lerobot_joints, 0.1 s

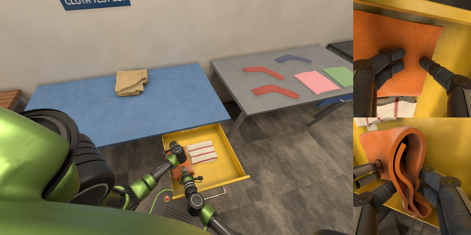R joints -68 -27 104 110 34 80, 289 45 752, 39 26 -88, -73 -49 -47, 2, tips 0 -16 144, 12 4 146, -12 2 147. L joints -25 -11 89 -49 -62 -99, 423 163 683, 10 9 -99, 78 62 14, 20, tips 0 19 145, 12 -18 147, -12 -18 147. Torso joints 638. Base. Head 20 55. Camera 99 24 1633, 54 20 -82, 34 -94 0
{"right_j1.pos": -68.3, "right_j2.pos": -27.2, "right_j3.pos": 104.2, "right_j4.pos": 110.1, "right_j5.pos": 34.2, "right_j6.pos": 80.4, "right_grip.pos": 1, "right_thumb_x.pos": 0.0, "right_thumb_y.pos": -15.7, "right_thumb_z.pos": 144.5, "right_index_x.pos": 11.5, "right_index_y.pos": 3.9, "right_index_z.pos": 146.3, "right_middle_x.pos": -11.5, "right_middle_y.pos": 2.4, "right_middle_z.pos": 146.8, "left_j1.pos": -24.6, "left_j2.pos": -10.9, "left_j3.pos": 88.6, "left_j4.pos": -48.6, "left_j5.pos": -62.3, "left_j6.pos": -99.5, "left_grip.pos": 16, "left_thumb_x.pos": 0.0, "left_thumb_y.pos": 19.0, "left_thumb_z.pos": 145.5, "left_index_x.pos": 11.5, "left_index_y.pos": -17.9, "left_index_z.pos": 146.6, "left_middle_x.pos": -11.5, "left_middle_y.pos": -18.1, "left_middle_z.pos": 146.6, "t1.pos": 637.9, "forward.pos": 0.0, "left.pos": 0.0, "turn_left.pos": 0.0, "pan.pos": 20.0, "tilt.pos": 54.9}

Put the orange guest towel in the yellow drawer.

{"right_j1.pos": -67.9, "right_j2.pos": -26.6, "right_j3.pos": 102.8, "right_j4.pos": 109.1, "right_j5.pos": 33.6, "right_j6.pos": 81.6, "right_grip.pos": 0, "right_thumb_x.pos": 0.0, "right_thumb_y.pos": 14.6, "right_thumb_z.pos": 127.4, "right_index_x.pos": 11.5, "right_index_y.pos": -19.1, "right_index_z.pos": 132.9, "right_middle_x.pos": -11.5, "right_middle_y.pos": -22.1, "right_middle_z.pos": 132.2, "left_j1.pos": -23.5, "left_j2.pos": -10.3, "left_j3.pos": 87.8, "left_j4.pos": -48.6, "left_j5.pos": -61.5, "left_j6.pos": -100.0, "left_grip.pos": 16, "left_thumb_x.pos": 0.0, "left_thumb_y.pos": 19.1, "left_thumb_z.pos": 145.5, "left_index_x.pos": 11.5, "left_index_y.pos": -17.7, "left_index_z.pos": 147.0, "left_middle_x.pos": -11.5, "left_middle_y.pos": -18.1, "left_middle_z.pos": 147.1, "t1.pos": 637.9, "forward.pos": 0.0, "left.pos": -0.1, "turn_left.pos": 0.0, "pan.pos": 20.0, "tilt.pos": 55.0}
